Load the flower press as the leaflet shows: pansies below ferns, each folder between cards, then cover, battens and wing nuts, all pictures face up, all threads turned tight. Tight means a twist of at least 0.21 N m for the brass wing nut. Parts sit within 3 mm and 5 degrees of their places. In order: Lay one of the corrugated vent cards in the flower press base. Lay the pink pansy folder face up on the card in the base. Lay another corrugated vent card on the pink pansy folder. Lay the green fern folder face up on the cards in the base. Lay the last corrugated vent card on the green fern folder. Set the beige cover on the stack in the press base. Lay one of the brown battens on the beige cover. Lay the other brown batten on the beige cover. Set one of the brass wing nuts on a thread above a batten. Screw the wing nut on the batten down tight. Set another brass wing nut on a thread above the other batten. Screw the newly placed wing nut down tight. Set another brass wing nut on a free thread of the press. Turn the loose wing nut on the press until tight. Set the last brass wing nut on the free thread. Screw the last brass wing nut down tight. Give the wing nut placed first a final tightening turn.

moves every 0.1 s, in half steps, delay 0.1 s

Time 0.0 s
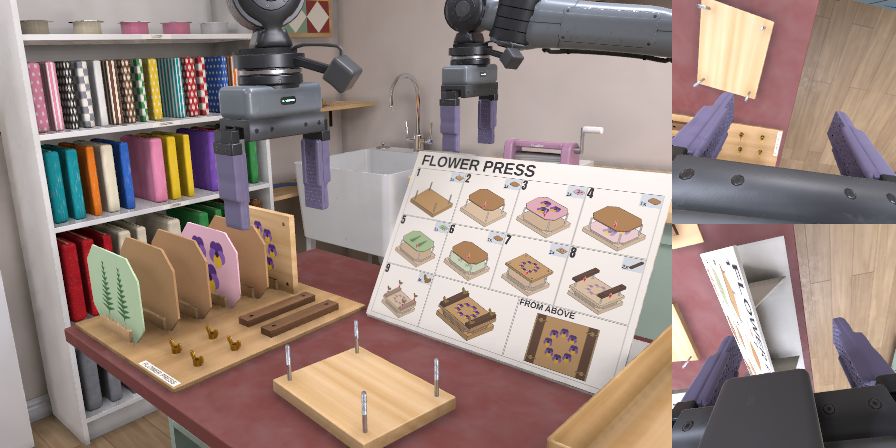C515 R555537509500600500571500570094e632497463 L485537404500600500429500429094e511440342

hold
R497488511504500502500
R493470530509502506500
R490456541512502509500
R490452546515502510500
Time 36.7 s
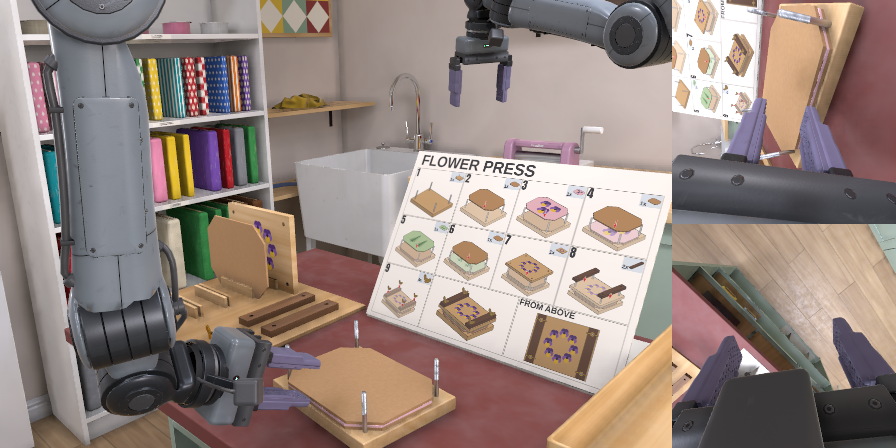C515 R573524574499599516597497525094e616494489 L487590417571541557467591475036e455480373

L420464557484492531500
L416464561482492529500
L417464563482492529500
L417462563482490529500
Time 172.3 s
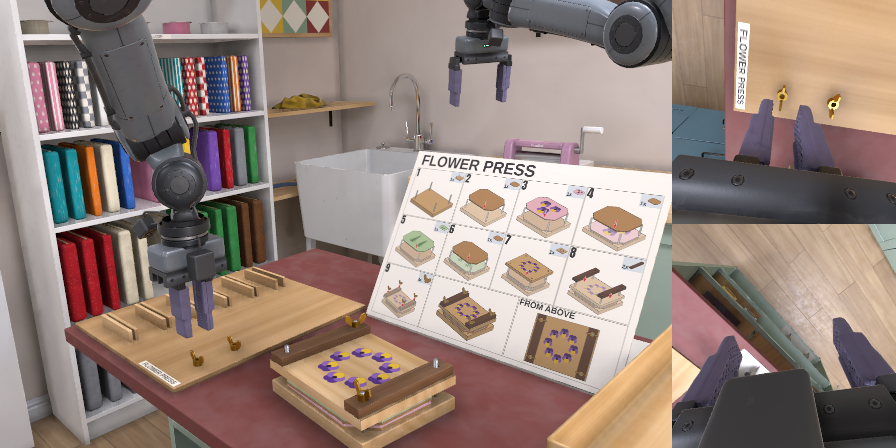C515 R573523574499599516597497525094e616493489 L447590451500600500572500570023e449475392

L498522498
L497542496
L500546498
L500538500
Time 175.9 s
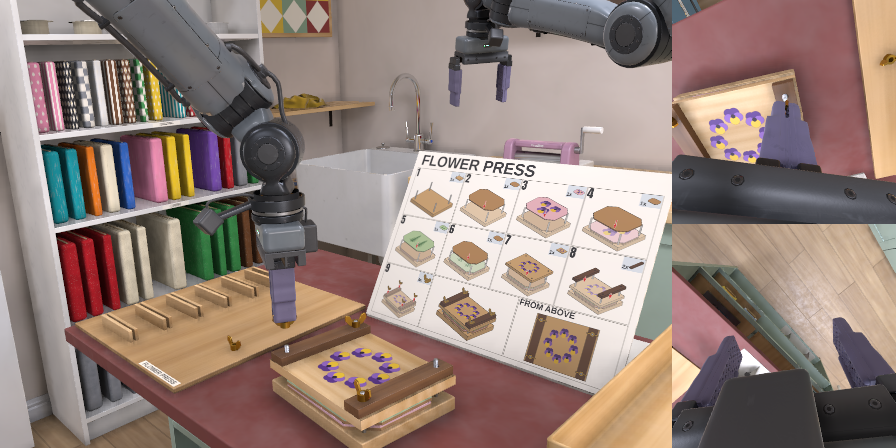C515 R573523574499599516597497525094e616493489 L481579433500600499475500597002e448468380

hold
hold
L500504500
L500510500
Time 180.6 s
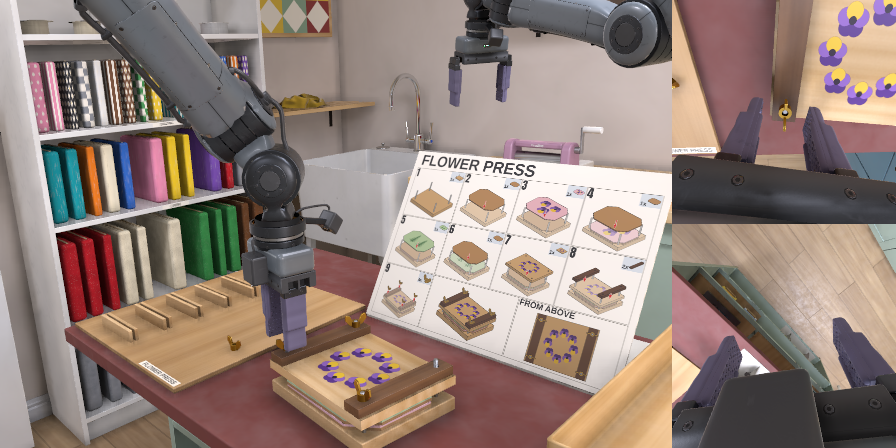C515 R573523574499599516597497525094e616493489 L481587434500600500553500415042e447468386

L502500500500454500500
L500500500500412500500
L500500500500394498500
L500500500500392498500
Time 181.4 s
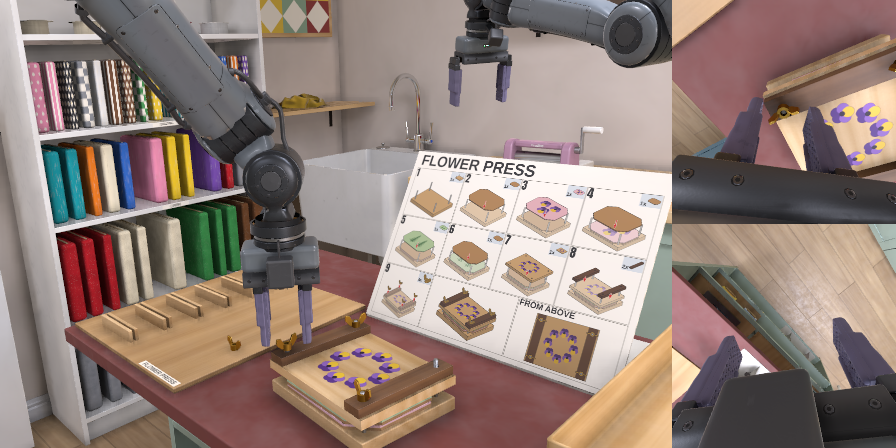C515 R573523574499599516597497525094e616493489 L481587434500600501598499518042e448470383

L500500502500392498500
L500500502500390500500
L500500498498390500500
L500500500500390500500
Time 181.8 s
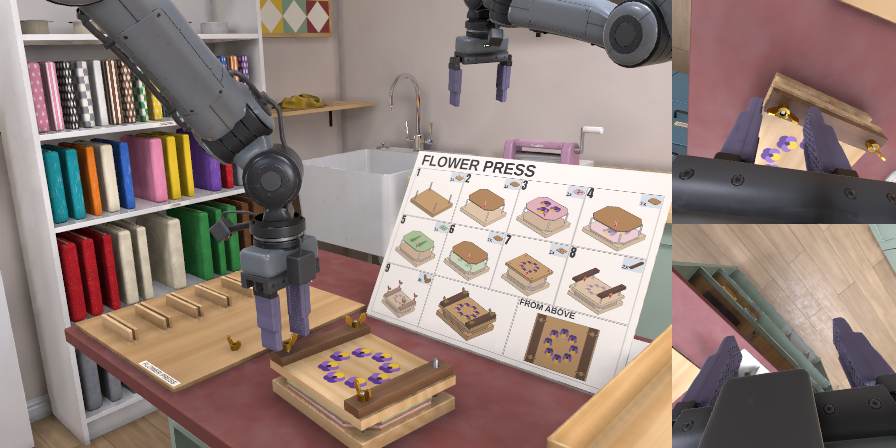C515 R573523574499599516597497525094e616493489 L481587434500600500553500585042e449471382

L498500500500390500500
L500500500500392498500
L500500500500392498500
L500500500500392500500
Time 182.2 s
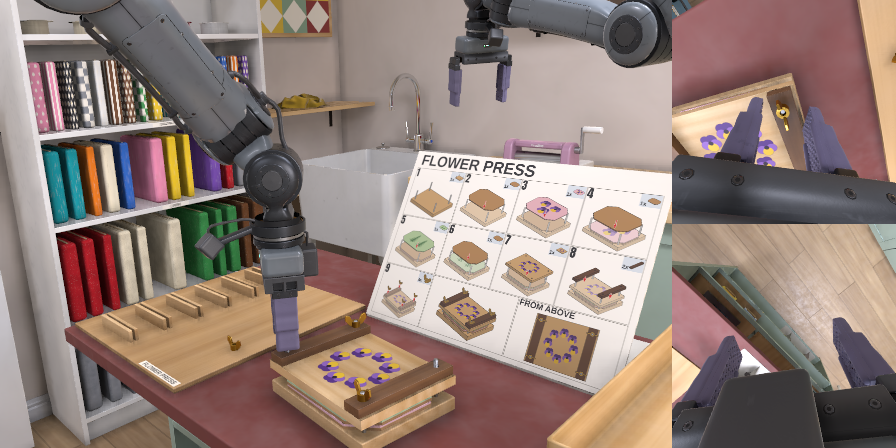C515 R573523574499599516597497525094e616493489 L481587434501600501472500596042e450473379

L500500500500390500500
L502500500500390500500
L500500500498392500500
L500500502500392498500
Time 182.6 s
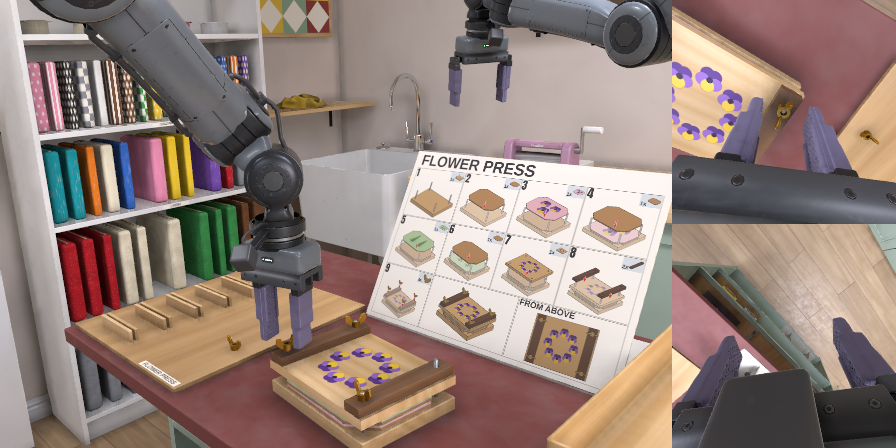C515 R573523574499599516597497525094e616493489 L481587434500600501410500543042e452475377

L498500502500390498500
L500502498500390498500
L502502500500390500500
L500500500498392500500
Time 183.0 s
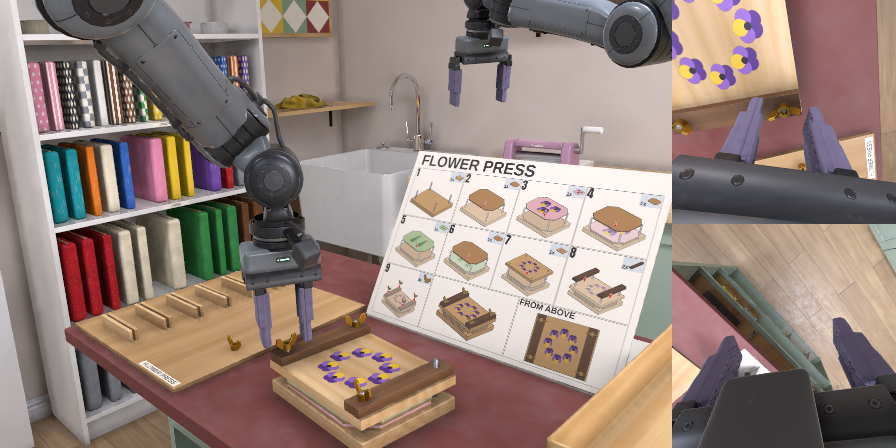C515 R573523574499599516597497525094e616493489 L481587434501600501408501462042e455478373

L500500500498392500500
L500500500500392500466
L500500500500392500500
L500500502500398500500e554544468
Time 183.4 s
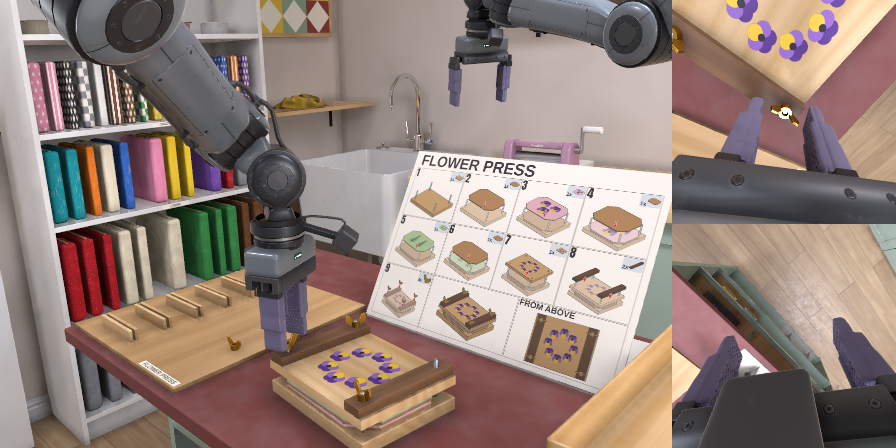C515 R573523574499599516597497525094e616493489 L481587434500600500466500406042e460484369

L500500500500436500500
Le521516489
hold
hold
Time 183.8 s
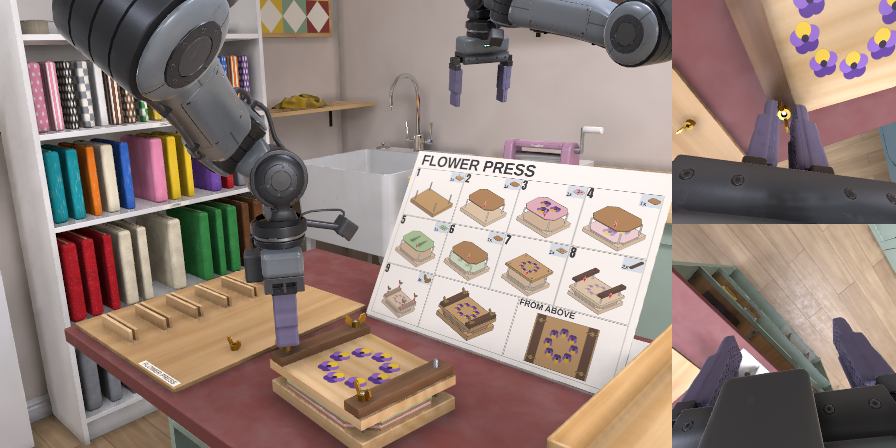C515 R573524574499599516597497525094e616493489 L481587434500600500515500401008e468490364

hold
hold
L500500502500546500500e502502500
L500500502500592500500
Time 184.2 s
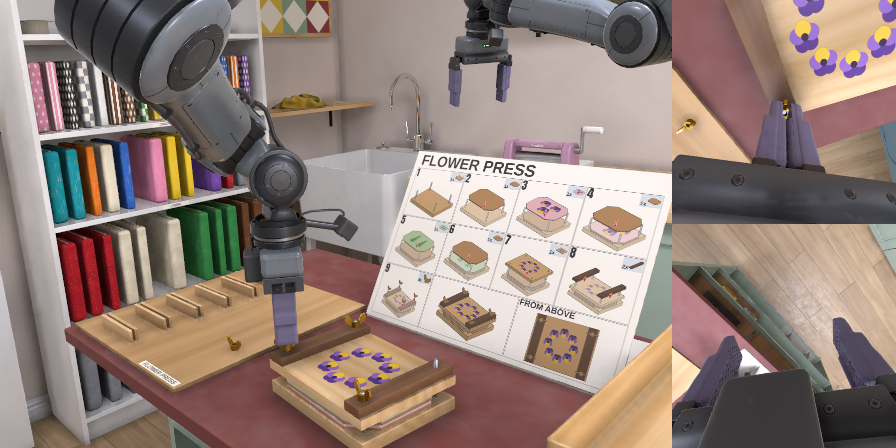C515 R573523574499599516597497525094e616493489 L481587433500600500509500400006e468490364

L500500502502608500500
L498500502502610500500
L498500502500610500500
L500500502500608500500
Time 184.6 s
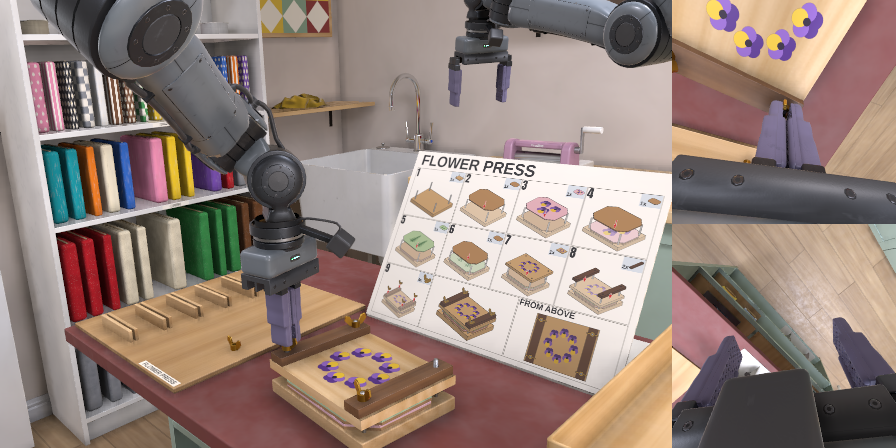C515 R573524574499599516597497525094e616493489 L481587434500600500433500425006e463486367

L500498502502608500500
L502498500502610500500
L502500500500610502500
L500500500500610502500
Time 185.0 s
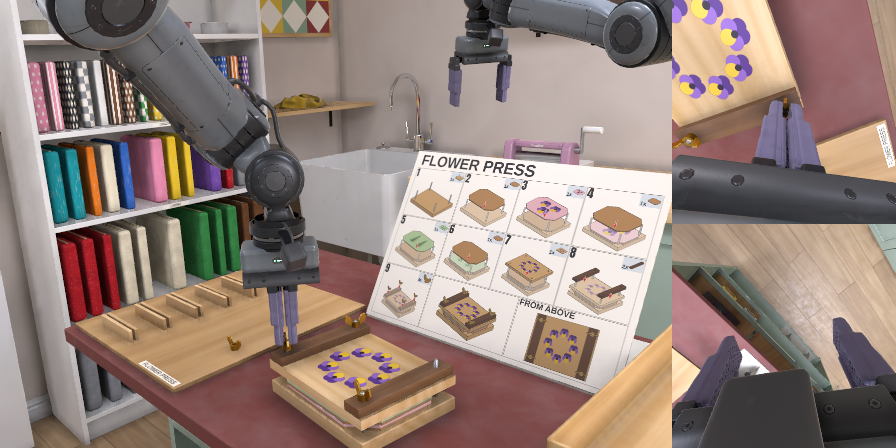C515 R573523574499599516597497525094e616493489 L481587434500600501400500500006e457480372

L500500500500608500500
L500500500500608500500
L500500500500610500500
L498500500500610500500
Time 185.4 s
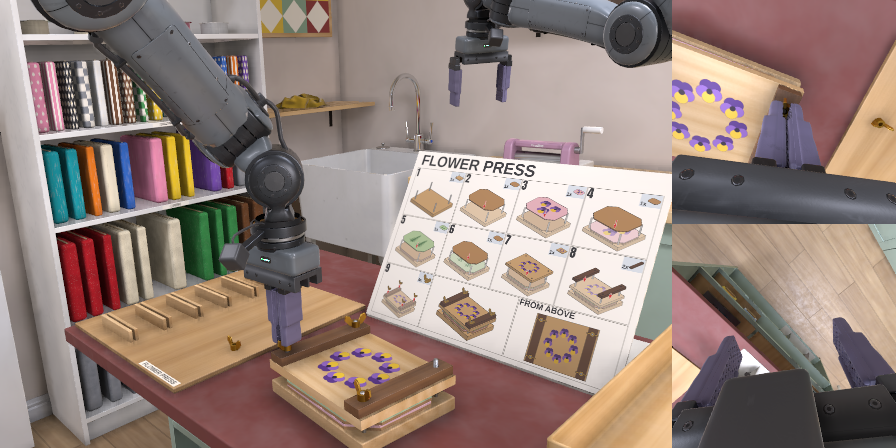C515 R573523574499599516597497525094e616493489 L481587434501600500432500574006e453476376

L498500500500610502500
L498500500502610502500
L498500500502610500500
L498500502500608500500
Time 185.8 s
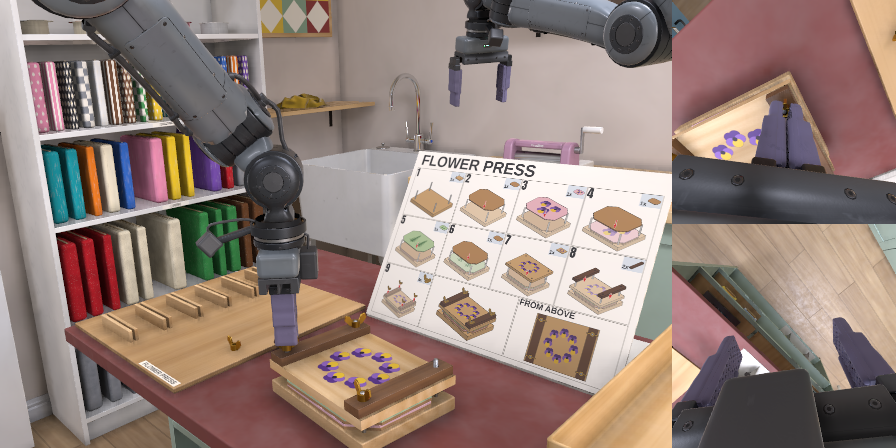C515 R573523574499599516597497525094e616493489 L481587434501600501510499599006e451474379

L500500502500608502500
L500500502502610502500
L500498502502610500500
L500498502500610500500
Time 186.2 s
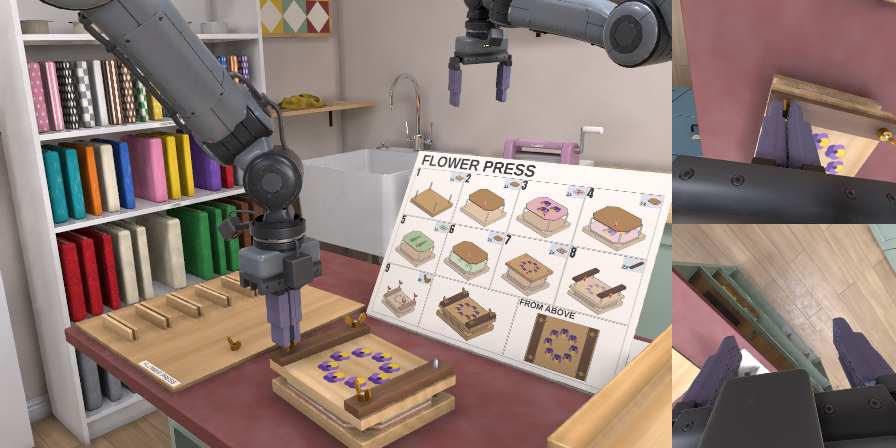C515 R573523574499599516597497525094e616493489 L481587434500600501581499559006e449472381

L500500500500610500500
L502500500500608500500
L500500500500608500500
L500500500500610500500
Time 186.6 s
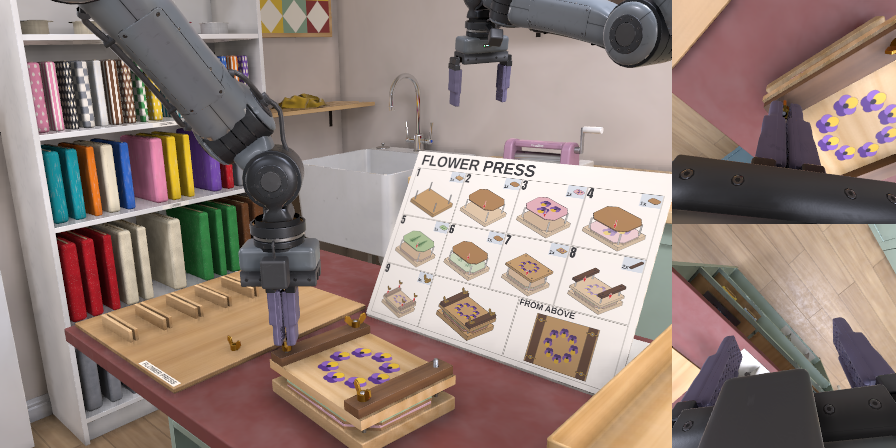C515 R573523574499599516597497525094e616493489 L481587434500600500598500480006e448470384

L500500500502610500500
L500500500502602500536
L500500500500562502500
L498500500500520500500
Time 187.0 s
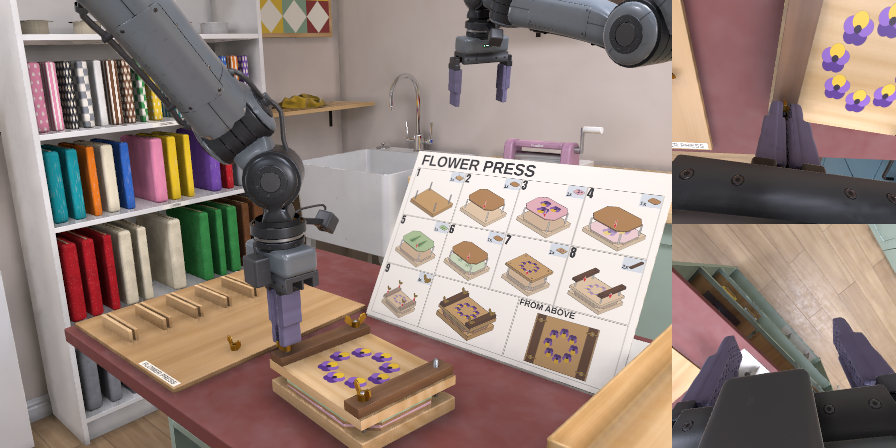C515 R573523574499599516597497525094e616493489 L481587434501600500557500417006e447469385

hold
L500500498500500500500
hold
L500500500500492500500
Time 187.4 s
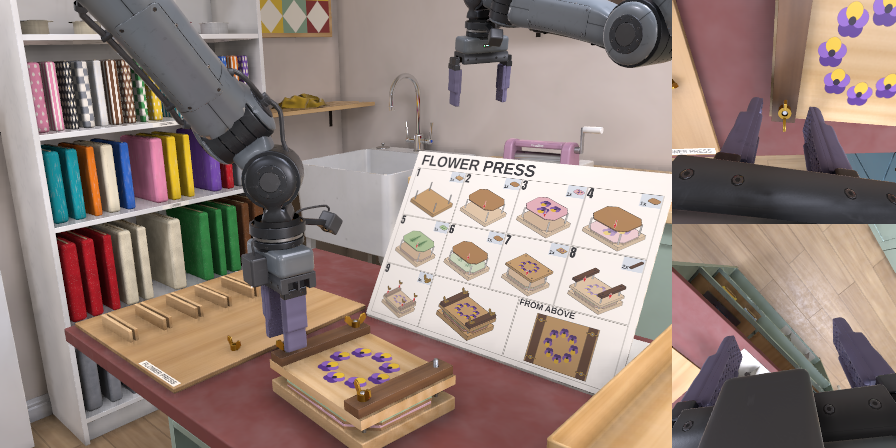C515 R573523574499599516597497525094e616493489 L481587434501600500553500415042e447469385

L500500500500454500500
L500500500500412500500
L500500500500394500500
L500500500500392500500
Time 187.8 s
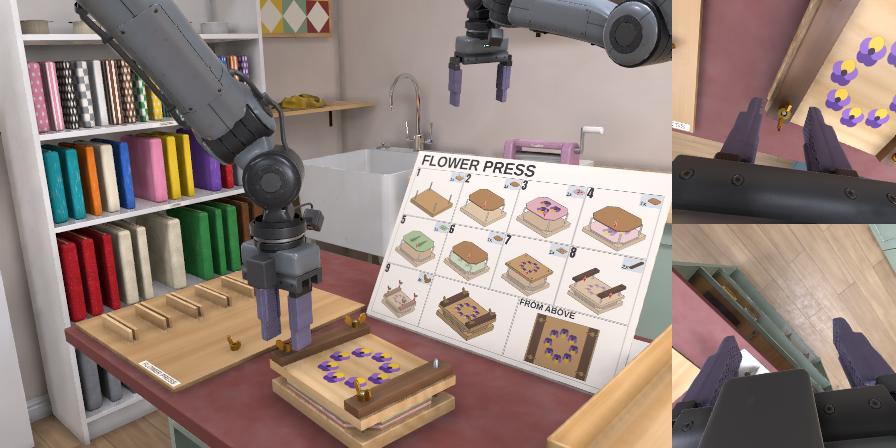C515 R573523574499599516597497525094e616493489 L481587434500600501585500448042e447469384

L500500500500392498500
L500500500500390498500
L500500500498390500500
L502500500498390500500
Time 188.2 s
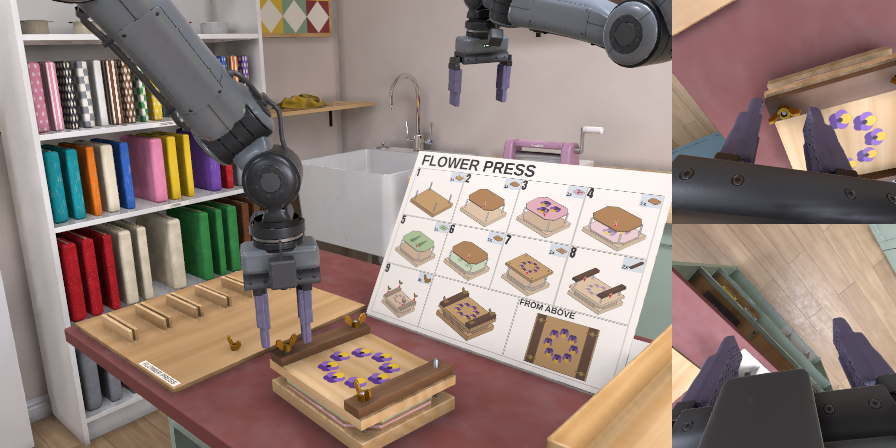C515 R573523574499599516597497525094e616493489 L481587434500600500596499528042e448470383

L500500502500392500500
L500500500500392500500
L500500500500390500500
L500500500500390500500
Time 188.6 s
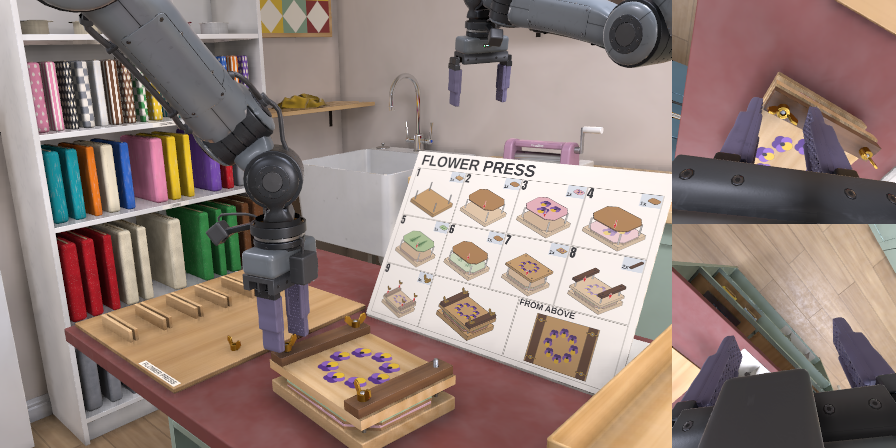C515 R573523574499599516597497525094e616493489 L481587434500600500534500594042e450473380

L500500500500392498500
L500500500500392498500
L500500500500392500500
L500500500498390500500
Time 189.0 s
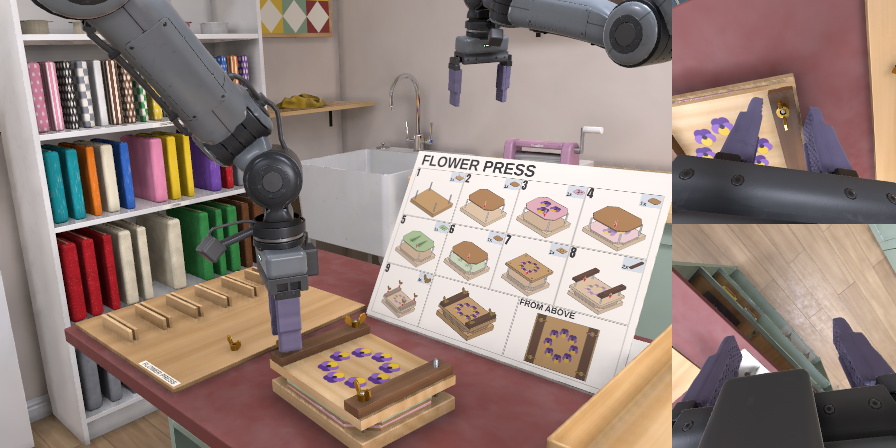C515 R573523574499599516597497525094e616493489 L481587434500600501453499588042e451474378

L500500500498390498500
L500500500500392500500
L500500498500392500500
L502500500500390500500
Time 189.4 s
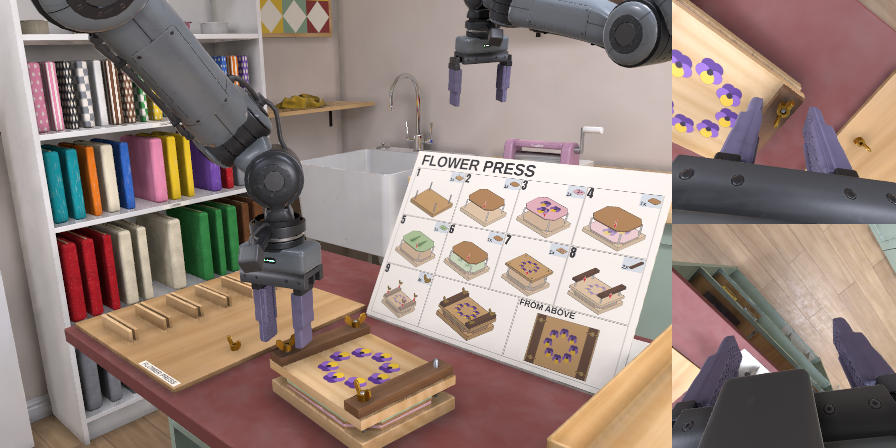C515 R573523574499599516597497525094e616493489 L481587434500600500406500534042e453477375

L500500500500390500500
L500502500500390498500e514516486
L498502500500392498500
L500500502500392500500
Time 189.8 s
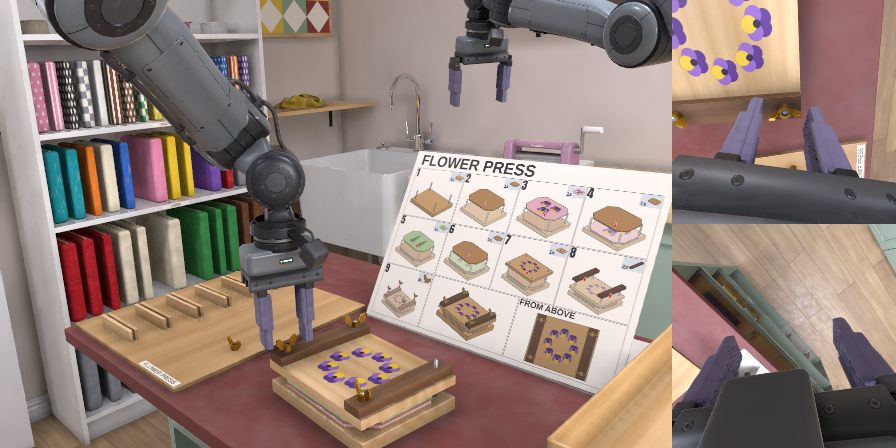C515 R573524574499599516597497525094e616493489 L481587434501600501412501453042e456480372

L500500500498390500500
L500500500500390500466
L500500500500392500500
L500500500500400498500e553542474
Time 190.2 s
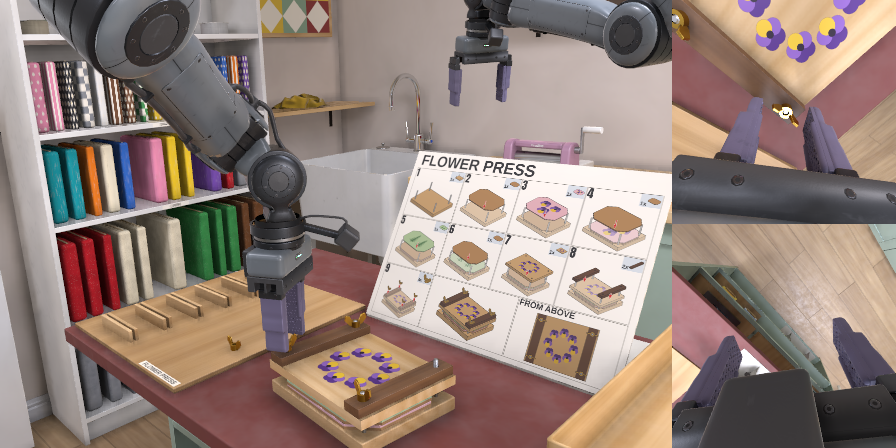C515 R573523574499599516597497525094e616494489 L481587434500600501476501403042e462486367

L500500500500438500500
L502500498500478500500
hold
hold
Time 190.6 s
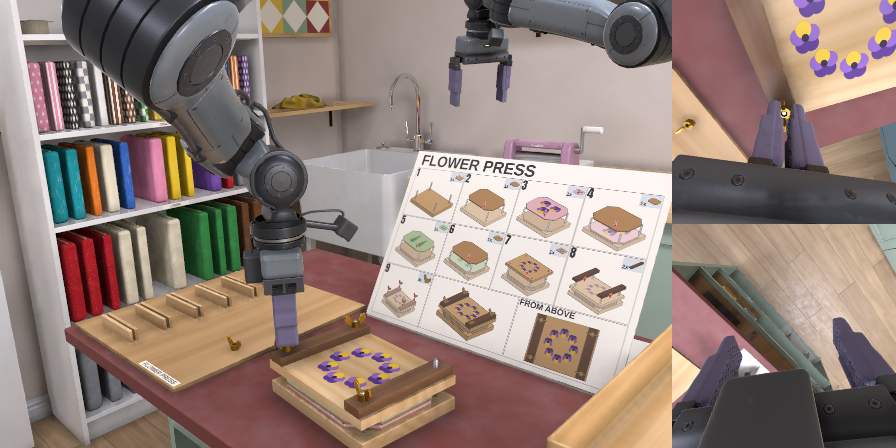C515 R573523574499599516597497525094e616493489 L481587434501600501515500401006e470491363

hold
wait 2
L500500502500548500500e508506499
L500500502500594502500
L500500502500608502497
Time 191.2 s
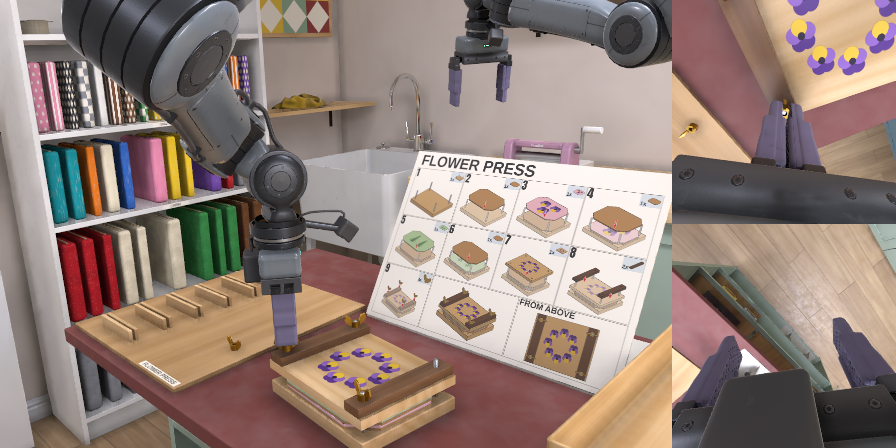C515 R573523574499599516597497525094e616493489 L481587433501600500500500400006e470492363

L498500502500610500500
L498500502500610500500
L500500502502608500506
L500500502502608500500
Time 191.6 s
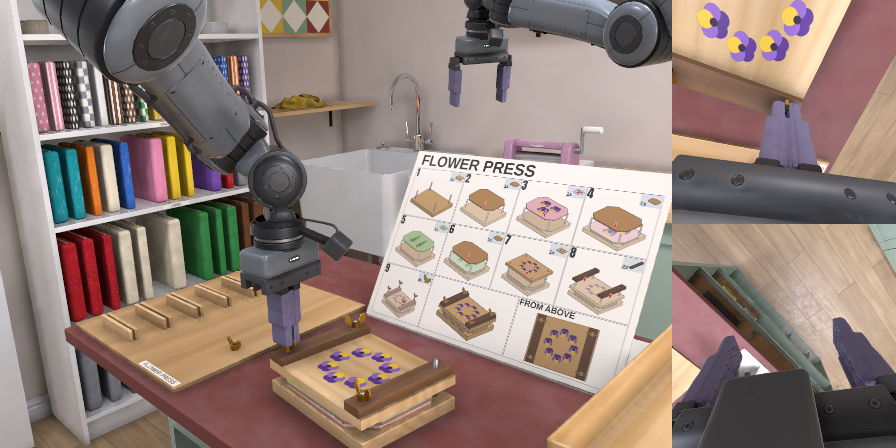C515 R573524574499599516597497525094e616493489 L481587433500600500426500433002e462486367

L500500502500610500500
L500500502500610502500
L500500500502608500500
L500500500500608500497
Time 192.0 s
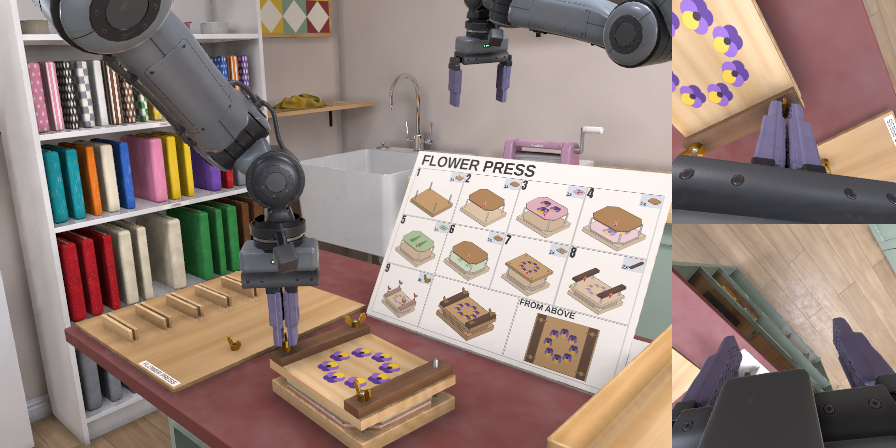C515 R573523574499599516597497525094e616493489 L481587434500600500401500510007e457480372

L500500500500610502500
L500500500500610502500
L500498500500608500509
L498498500500608500500
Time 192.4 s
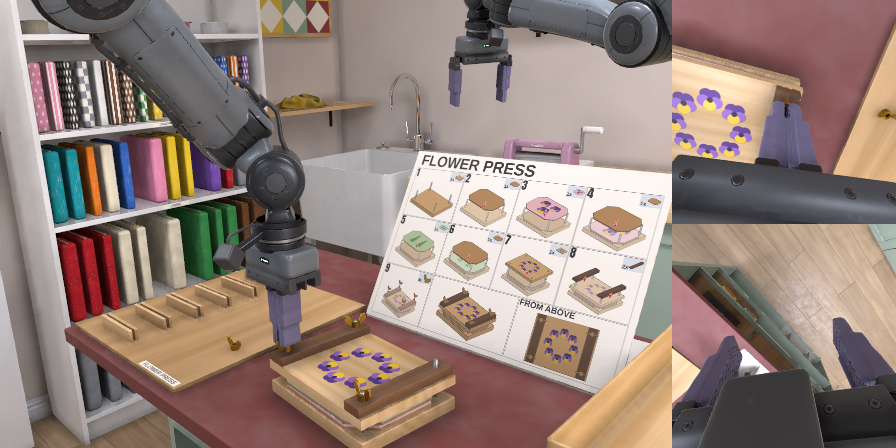C515 R573523574499599516597497525094e616493489 L481587434500600501441500581002e453476376

L498498500500610502500
L500500500500610500500
L500500502500610500500
L500500502502610500500
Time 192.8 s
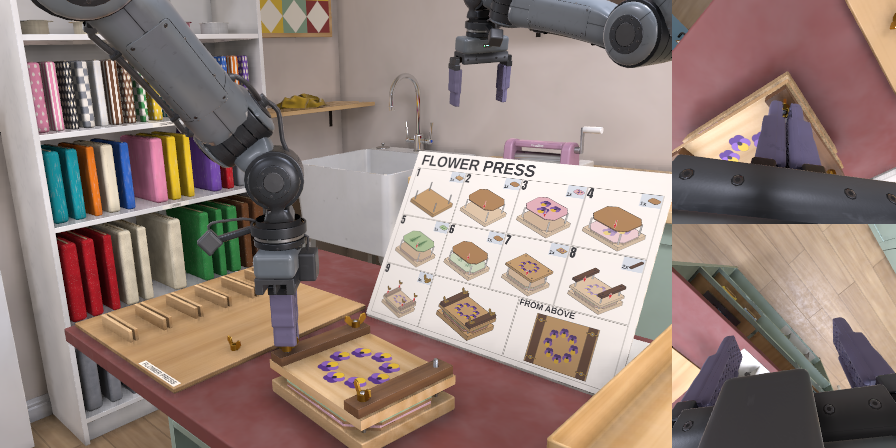C515 R573523574499599516597497525094e616493489 L481587434500600500520500598006e451474379

L500500502502608500500
L500500502500608502500
L500500502500610502500
L500500502502610500500
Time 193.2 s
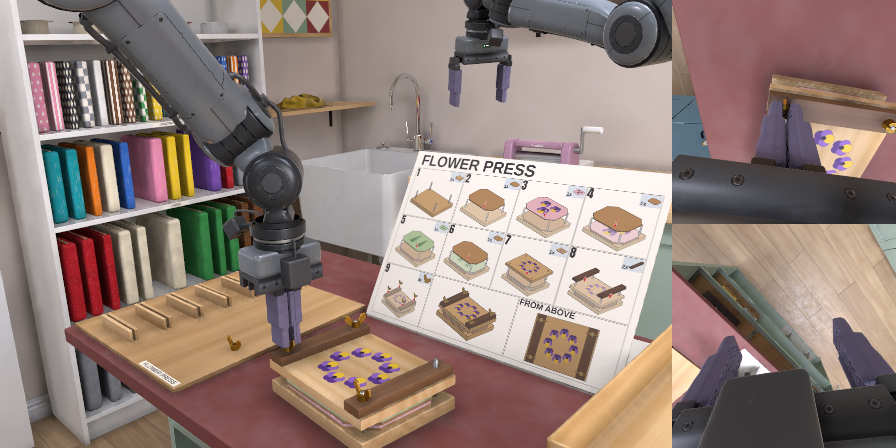C515 R573523574499599516597497525094e616493489 L481587434500600500586500551006e449472382

L500500502502610500500
L500498500500610500500
L500498500500610500500
L500500500500610500500
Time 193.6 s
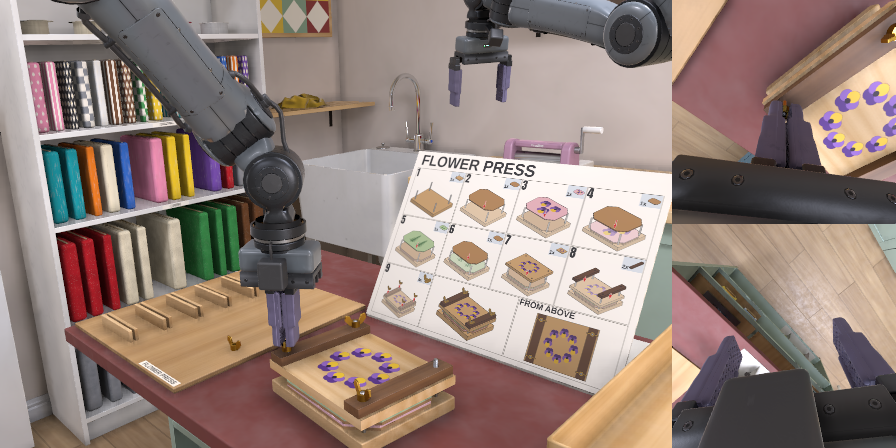C515 R573523574499599516597497525094e616493489 L481587434500600500592500460006e448470384

L500500500500602500536
L500500500500562500500
hold
hold
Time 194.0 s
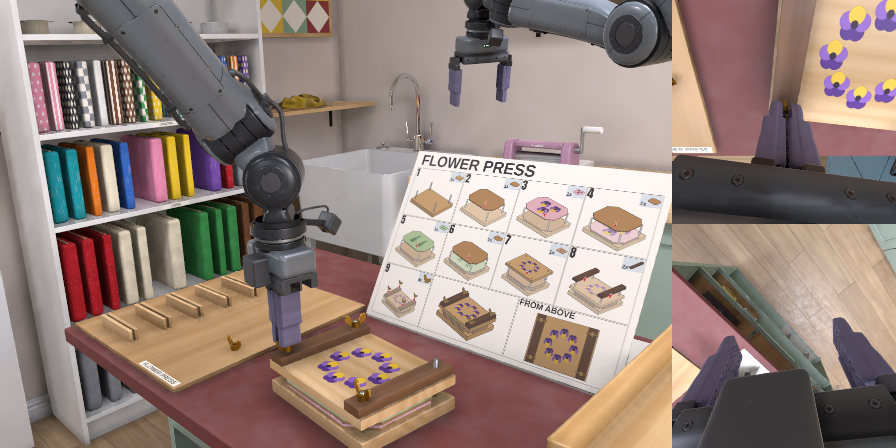C515 R573523574499599516597497525094e616493489 L481587434501600500555500416012e447469385

L500500498500500500500
hold
L500500500500492500500
L500500500500454500500
